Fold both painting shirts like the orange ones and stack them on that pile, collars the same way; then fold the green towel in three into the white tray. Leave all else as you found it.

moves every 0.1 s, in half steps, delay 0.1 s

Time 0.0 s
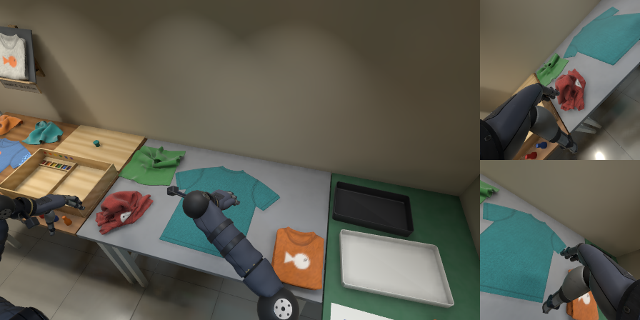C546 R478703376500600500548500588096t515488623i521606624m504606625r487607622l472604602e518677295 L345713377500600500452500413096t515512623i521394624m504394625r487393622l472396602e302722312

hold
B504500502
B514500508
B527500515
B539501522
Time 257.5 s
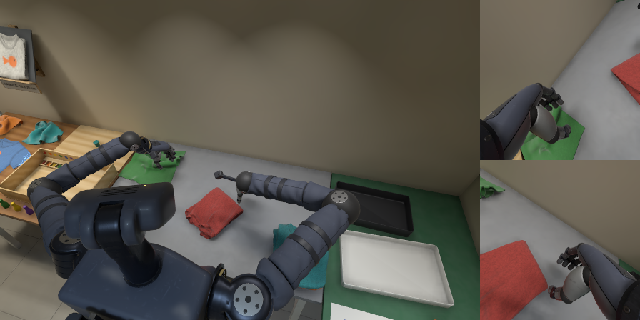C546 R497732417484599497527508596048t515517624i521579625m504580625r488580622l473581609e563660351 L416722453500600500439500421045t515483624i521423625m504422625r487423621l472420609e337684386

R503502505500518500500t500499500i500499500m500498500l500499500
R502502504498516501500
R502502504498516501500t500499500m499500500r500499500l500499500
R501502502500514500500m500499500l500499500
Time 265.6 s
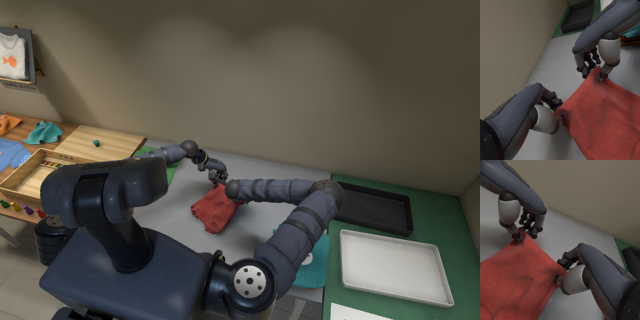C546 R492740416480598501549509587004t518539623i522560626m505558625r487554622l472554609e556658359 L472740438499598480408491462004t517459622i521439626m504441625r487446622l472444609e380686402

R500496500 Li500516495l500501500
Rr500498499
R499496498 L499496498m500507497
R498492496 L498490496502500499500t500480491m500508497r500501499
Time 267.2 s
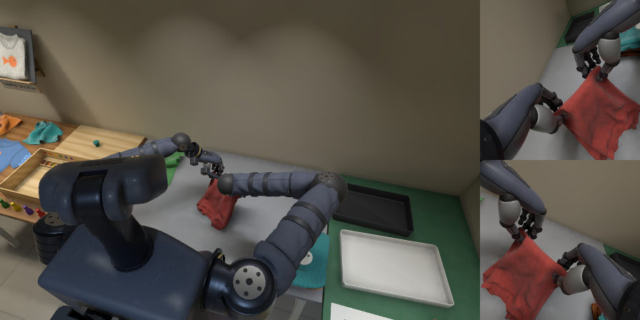C546 R489725413485599505549503587004t518539623i522560626m505558625r487554622l472554609e556651360 L469725436503599485408497461004t517459623i521439626m503441625r487446621l472446609e373681402

R499470498503498496500 L496472497503498496500e488492502
R500464500503498496500 L497464499503496496500
R499468498503494496500 L499466498503494496500
R503468501504492495500 L499468498503494496500
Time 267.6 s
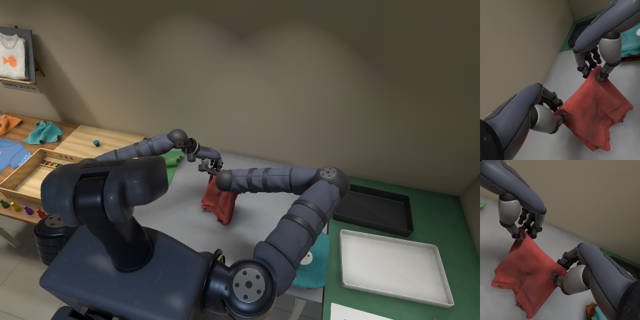C546 R489718413487599507547500588004t518539623i522560626m505558625r487554622l472554609e555646359 L469718435506599487409500459004t517459623i521439626m503441625r487446621l472446609e370679402

R505464504505492497500 L500464500504494495500
R503464505504494498500 L499466498504492495500
R503466505503494496500 L499466498505492497500
R505466504504492495500 L499466498505492497500
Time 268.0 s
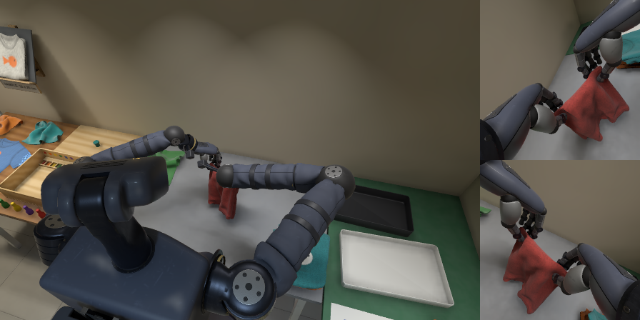C546 R490711414489599510543496590004t518540623i522560626m505558625r487553622l472554609e557642357 L469711435510599490411505454004t517459623i521439626m503441625r487446621l472446609e368677402

R507466505504492495500 L499466498503492496500
R508470507504492495500 L499470498503492496500
R506472508505490497500 L499472498504490495500
R506474511505482497500 L498474501505484497500
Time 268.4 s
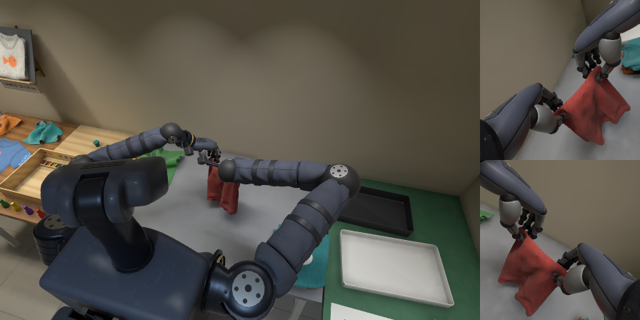C546 R492704415492599512536491593004t519540623i522560626m505558625r487553622l472554609e559638355 L469704435513599494414508449004t517459623i521439626m503441625r487446621l472446609e367675402

R507476514505476497500e519486476 L501476502506478499500r500501500
R511478517506474499500e520488474 L504478503508474498500
R512478519506474499500e524492472 L505478502506474499500
R512478523508476498500e519496476 L506478503506476499500
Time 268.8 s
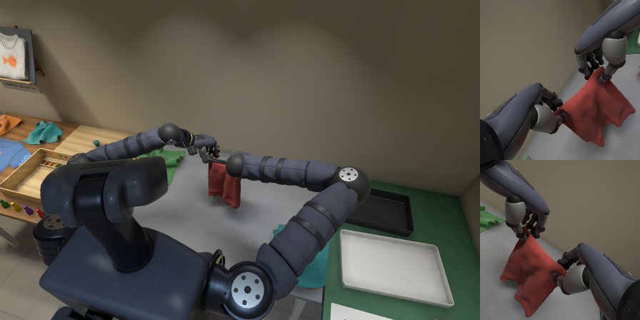C546 R493699419491598515519487597004t519540623i522560626m505558625r487553622l472554609e562636351 L469699436515599502425513435004t516459623i521439626m503441625r487446622l472446609e366673403

R512478527508476498500e517498480 L506480506506476499500
R513480529506474499500e515498481 L506480508506474499500
R514480531504476500500e513494482 L509480509506474499500
R515482533506476499500e509496486 L510484511506476499500
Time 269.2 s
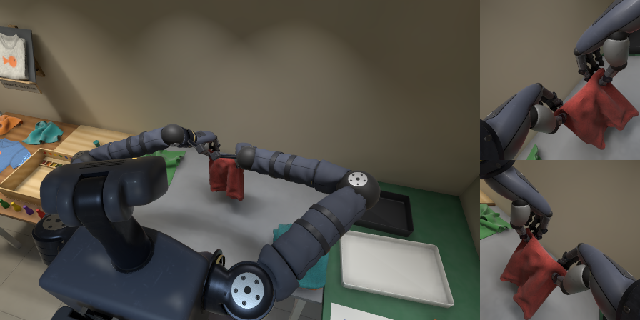C546 R496694425489598518500482598004t519540623i522560626m505557625r487553622l472554609e566635346 L470694438515598509439517423004t516459623i521439626m503441625r487446622l472446609e369672404

R516482535506476499500e506496490 L509484513506478499500
R514484535506478499500e501496497 L509484513506478499500
R515486537506478499500e498496501 L511484512506478499500
R515488537504478500500e498496501 L511486512506478499500
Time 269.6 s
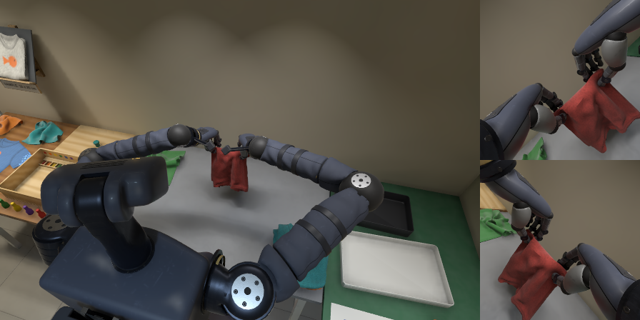C546 R499690433487597520483478596004t520540623i522560626m505557625r487553622l472554609e567634344 L472691441514598516453521414004t515459623i521439626m503441625r487446622l472446609e375671406

R515488537504480500500e496496505 L511488512506480499500i499516494
R516488539506480499500e493498508 L511490512504480500500
R516488539506480499500e492502511 L511490512504482498500
R515490537506482499500 L512492514504482498500
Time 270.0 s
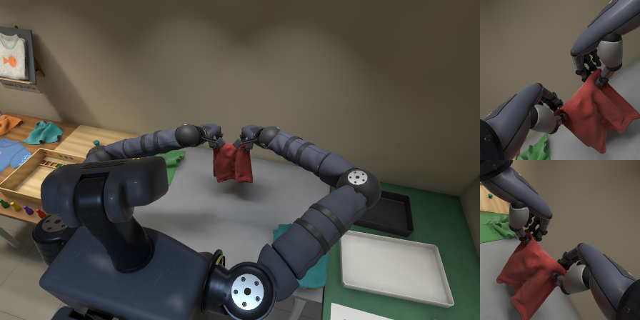C546 R503688442484596521468475591003t520540623i522560626m505557625r487553622l472554609e565633346 L475688444512597521467524409004t515459623i521440626m503441625r487446622l472446609e382669408

R514492535506484499500 L510492515504482500500
R513494534504484500500 L511492512504484500500
R513494534504484500500 L510494511506484499500
R512496532504486500500 L507496510504486500500
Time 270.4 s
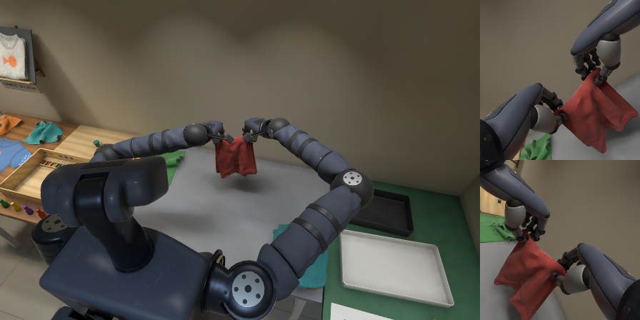C546 R505686450481596522457472586003t520540623i522560626m505557625r487553622l472554609e564638349 L477686447509596526479527406004t515459623i521440626m503441625r487446622l472446609e388669408

R513496529504486498500 L507496510504486500500
R510496528504488498500 L508496511504488498500
R509498522504490498500 L506496508502490499500
R504498512
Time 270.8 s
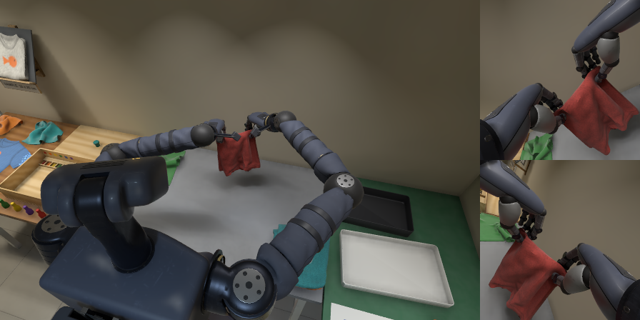C546 R508685457480595522448470580003t520540623i522560626m505557625r487553622l472554609e562645353 L479686450507595529489530405004t515459623i521440626m503441625r487446622l472446609e393668409

R502498504 L500500500
hold
hold
hold
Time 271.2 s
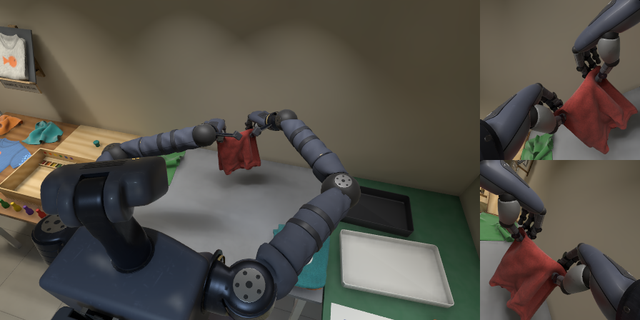C546 R508685457480595523447470579003t520540623i522560626m505557625r487553622l472554609e561646355 L479686450507595530490530405004t515459623i521440626m503441625r487446622l472446609e394668409

hold
B500500497
L500498500 B498500488
B495500473
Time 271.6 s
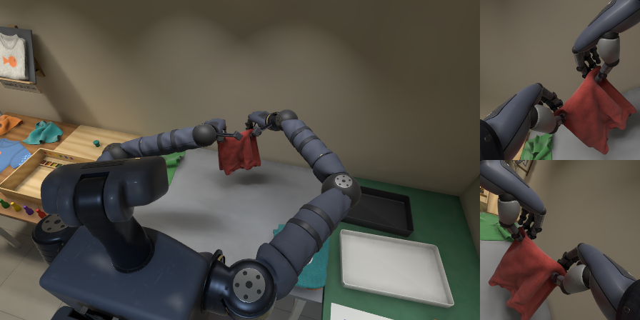C546 R509685457480595523448470580003t520540623i522560626m505557625r487553622l472554609e561646354 L480686450507595529489530405004t515459623i521440626m503441625r487446622l472446609e395668409

R504498495 L504498495 B493500459
B491500447
R504498495 L504498495 B489501438
B488501431
